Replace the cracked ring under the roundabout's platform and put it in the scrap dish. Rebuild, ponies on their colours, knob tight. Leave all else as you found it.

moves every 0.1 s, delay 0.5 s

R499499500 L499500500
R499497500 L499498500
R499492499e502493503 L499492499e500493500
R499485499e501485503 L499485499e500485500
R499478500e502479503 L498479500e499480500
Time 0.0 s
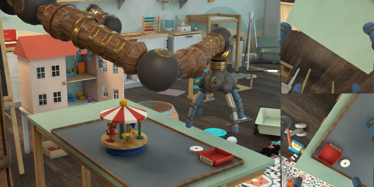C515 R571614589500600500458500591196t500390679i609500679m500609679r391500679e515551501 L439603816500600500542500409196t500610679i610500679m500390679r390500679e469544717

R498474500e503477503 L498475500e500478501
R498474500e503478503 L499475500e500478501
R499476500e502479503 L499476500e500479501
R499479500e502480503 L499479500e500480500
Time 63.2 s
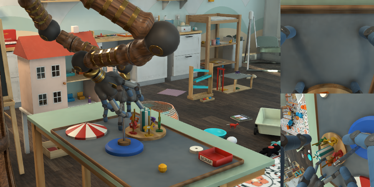C515 R492624653561570537421551534099t500440679i559500679m500559679r441500679e519541558 L485663731499600501518499598181t500600679i600500679m500400679r400501679e391551750

hold
hold
hold
R500504498 Lr500500501
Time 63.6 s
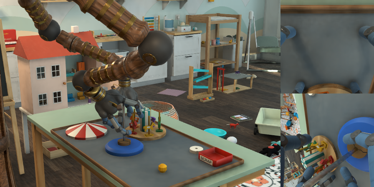C515 R492638653561570537421551534100t500440679i560500679m500559679r441500679e515546559 L485663731499600501518499598181t500600679i600500679m500400679r400500679e391551750

R500510498
R500518499
R500522499
R500519499
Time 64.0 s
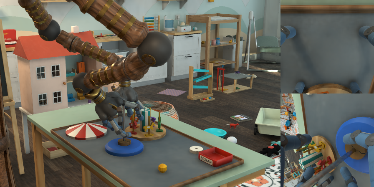C515 R492639653560571537420550533100t500440679i560500679m500559679r441500679e515546559 L485663731499600501518499598181t500600679i600500679m500400679r400500679e391551750

R499513499500500501500t500503500i498500500m500498500r502500500
R499507498t500502500i497500500m500497500r503500500
R498503497t500503499i495500499m500495499r505500499
Rt500504500i496500500m500496500r504500500 Lr500500499
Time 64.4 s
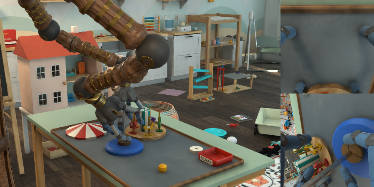C515 R492646653561570537421551533100t500440679i560500679m500559679r441500679e513549559 L485663731499600501518499598181t500600679i600500679m500400679r400500679e391551750

R498501498t500501500i499500500m500499500r501500500
R498502498t500503500i497500500m500497500r503500500
Rt500501500i499500500m500499500r501500500
R498501498t500507501i494501501m501494501r507500501
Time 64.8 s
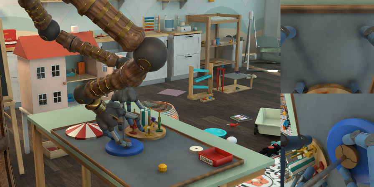C515 R492650653560571537420550534094t500443679i557500678m500557678r443500678e512551560 L485663731500600501518499598181t500600679i600500679m500400679r400500679e391551750

R498502498t500511501i490501501m501490501r511500501 Lr500501500
Rt500501500i499501500m502499500r501500500
Rt500500499i497502499m502497499r502500499
R500500499 Lr500500501
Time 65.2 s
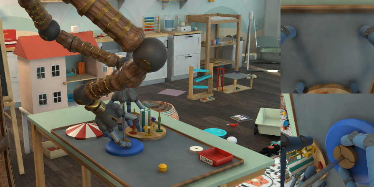C515 R491651652560571537420550533088t500446678i554499678m499553678r446500678e511551560 L485663731499600501518499598180t500600679i600500679m500400679r400500678e391551750

R499499499r502500499
R499492499
R500482499
R500467499e512485498 Lr500501500
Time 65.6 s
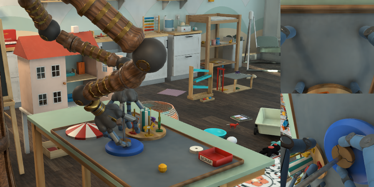C515 R491652652560571537420550533079t500451679i549498679m498549679r451500679e511551560 L485663731499600501518499598180t500600679i600500679m500400679r400500678e391551750

R500455499e515481498
R500448499e515479496
R500445499e514479496
R500444499
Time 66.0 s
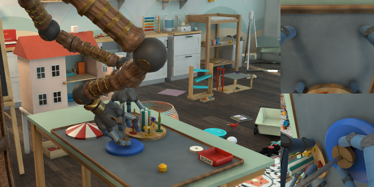C515 R491648652560571537420550533078t500451678i549498679m498549679r453500678e512550559 L485663731499600501518499598180t500600679i600500679m500400679r400500679e391551750

R501445499
R504446498500501500500
R510452496500503501500
R527477490500506504500 Lr500501499
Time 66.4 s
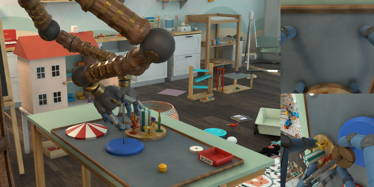C515 R491626652559571537420550533078t500451678i549498679m498549679r453500678e519541557 L485663731499600501518499598180t500600679i600500679m500400679r400500679e391551750

R543501485499509507500
R551512482499511508500
R551513481499511509500 Lr500499500
R550513481498510509500
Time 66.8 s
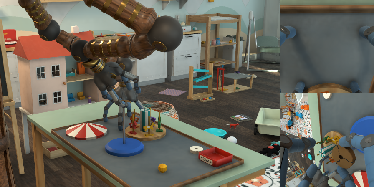C515 R493604651559572536420549534078t500451678i549499679m498549679r453500678e524533555 L485663731499600501518499598180t500600679i600500679m500400679r400500679e391551750

R550513482498510509500
R550513482499511509500
R550513481499511509500
R550512481498510509500
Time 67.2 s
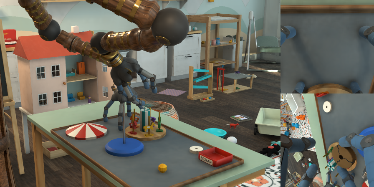C515 R513607644555580526420540546078t500451678i549499679m498549679r453500678e525527539 L485663731499600501518499598180t500600679i600500679m500400679r401501678e391551750

R550512482498510509500
R550513482499511509500
R549513482499511509500 Lm500499500
R549513482498510509500
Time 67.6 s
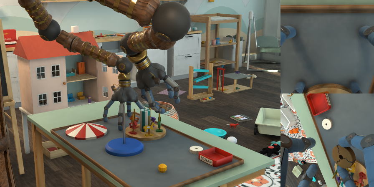C515 R536614636546587515424530558078t500451678i549499679m498549679r453500678e525522528 L485663731499600501518499598180t500600679i600500679m500400679r400500678e391551750

R550513482498510509500e505497512 Lr500500501
R550513482499511508500e505499516
R548515482499510508500e504503520
R539524486499508506500
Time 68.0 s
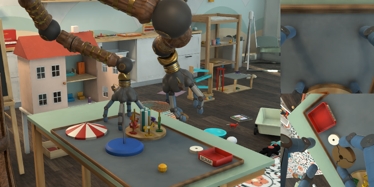C515 R558620628535594506431521569078t500451678i549499679m498549679r453500678e525520525 L485663731499600501518499598180t500600679i600500679m500400679r400500678e391551750

R528532490499506504500 Lm500501500
R514529495499503502500
R503520497 Lr499500499
R498509499
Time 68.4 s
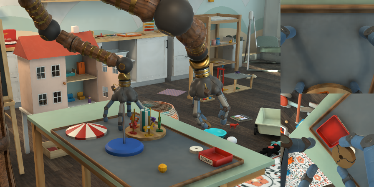C515 R580627620521598499440514579078t500451678i549499679m498549679r453500678e527520531 L485663731499600501518499598181t500600679i600500679m500400679r401500679e391551750

R498502500
hold
hold
hold
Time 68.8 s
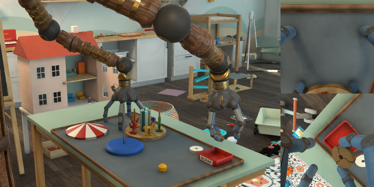C515 R588640617516599497444512582078t500451678i549499679m498549679r453500678e526526539 L485663731500600501518499598180t500600679i600500679m500400679r401500679e391551750

Lm500499500
R498499500
R498498500 Lr500500501
hold
Lr501501501
hold
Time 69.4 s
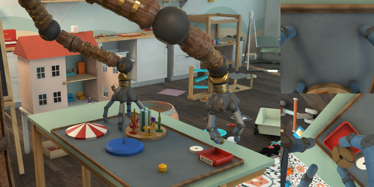C515 R588640618517599497444512582078t500451678i549499679m498549679r453500678e526527539 L485663731499600501518499598180t500600679i600500679m500400679r400500678e391551750

Lm500501500
hold
hold
hold
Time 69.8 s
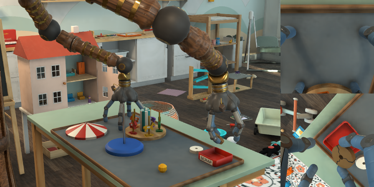C515 R588640618517598497444512582078t500451678i549499679m498549679r453500678e526526539 L485663731499600501518499598181t500600679i600500679m500400679r400500679e391551750

Lr501501499
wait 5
Lr500500501
Lm500499500
Lr500499501
hold
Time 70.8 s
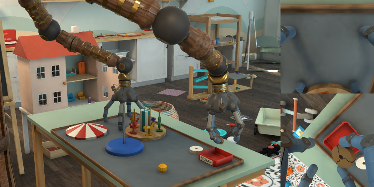C515 R588640618517598497444512582078t500451678i549499679m498549679r453500678e526526539 L485663731499600501518499598181t500600679i600500679m500400679r401500679e391551750

hold
Lm500501500r499500500
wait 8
Lr498499499
hold
hold
Lr500501500
Lr501501500
Lm500499500
hold
hold
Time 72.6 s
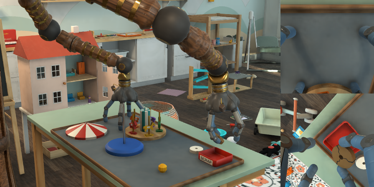C515 R588640618517599497444512582078t500451678i549499679m498549679r453500678e526526539 L485663731499600501518499598180t500600679i600500679m500401679r399499678e391551750

Lr501500501
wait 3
Lr502500500
hold
hold
R499505499
R499512499 Lm500501500
R499521499e497511513
R499527499e496513516
R499526499e495514515
R499521499e495512513
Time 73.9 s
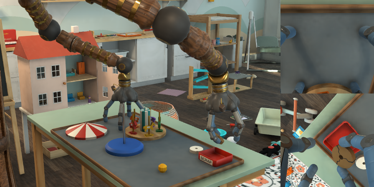C515 R588641618517599497444512582078t500451678i549499679m498549679r453500678e525527539 L485663731499600501518499598181t500600679i600500679m500400679r400500679e391551750

R499515499e496509512
R499511499
R500505499t500499500i499501499m502498499r499500500 Lr501501501
R502501499t500497500i501501500m502501500r496500501
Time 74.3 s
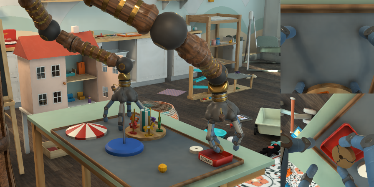C515 R588652618517599497444512582078t500451678i549499679m498549679r453500678e524532544 L485663731499600501518499598180t500600679i600500679m500400679r400500679e391551750

R502499499t500494500i505502500m502505500r492500501
R502498499500501500500t500497501i503502501m501504501r495500501
R502498499t500494500i507501500m501508500r493500500
R501498499t500496500i505500500m500505500
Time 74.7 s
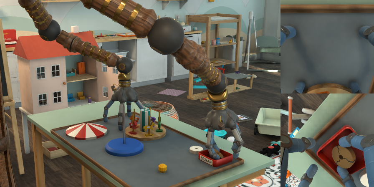C515 R588658617517599497444512582079t500451678i549498678m498549679r453500678e522535547 L485663731499600501518499598180t500600679i600500679m500400679r400500679e391551750

R500499499
R499498499i501500500 Lr501500500
R499492499
R498485500500500499500t500497500i502500500m500502500r497500500
